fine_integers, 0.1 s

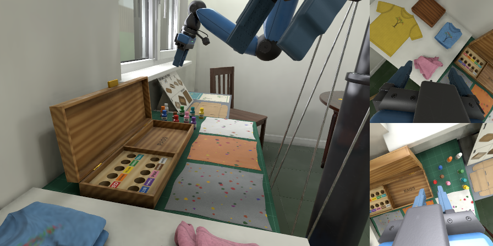R 368 -517 302, 26 -21 -94, -63 -78 0, 32. L 501 260 396, 51 -1 -86, -1 -100 0, 94. Base. Camera 670 500 391, -30 -90 -33, -95 31 4
36830,-51658,30231,28181,-10017,4846,3229,50063,26004,39601,30248,-124,8325,9400,0,0,0

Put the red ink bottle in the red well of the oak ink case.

36377,-52691,30298,28023,-10238,4943,3229,50131,26072,39965,30229,-136,8542,9400,-2,3,6
